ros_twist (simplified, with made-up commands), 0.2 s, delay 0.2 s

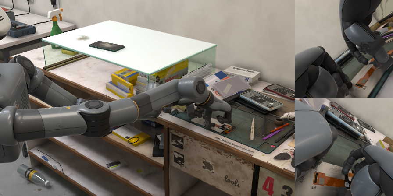R 800 32 10, 6 6 -100, 95 29 8, 13, tips 17 26 108, 26 67 109, 6 44 74, -13 40 66. L 776 102 16, 56 0 -83, -83 -10 -55, 0, tips 23 -43 81, 23 -44 123, 6 -44 75, -13 -40 67. Camera 460 -1195 730, 6 90 -43, 100 -9 -3

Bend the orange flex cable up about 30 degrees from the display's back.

right_twist: {linear: {x: 0.000, y: 0.000, z: -0.021}, angular: {x: -0.03, y: 0.00, z: 0.02}}
right_gripper: {position: 0.012}
right_thumb: {thumb_x: 0.000, thumb_y: 0.000, thumb_z: 0.000}
right_index: {index_x: 0.000, index_y: 0.000, index_z: 0.000}
right_middle: {middle_x: 0.000, middle_y: 0.000, middle_z: 0.000}
right_ring: {ring_x: 0.000, ring_y: 0.000, ring_z: 0.000}
left_twist: {linear: {x: -0.001, y: 0.004, z: 0.001}, angular: {x: 0.00, y: 0.00, z: 0.00}}
left_gripper: {position: 0.000}
left_thumb: {thumb_x: 0.000, thumb_y: 0.000, thumb_z: 0.000}
left_index: {index_x: 0.000, index_y: -0.007, index_z: 0.001}
left_middle: {middle_x: 0.000, middle_y: 0.000, middle_z: 0.000}
left_ring: {ring_x: 0.000, ring_y: 0.000, ring_z: 0.000}
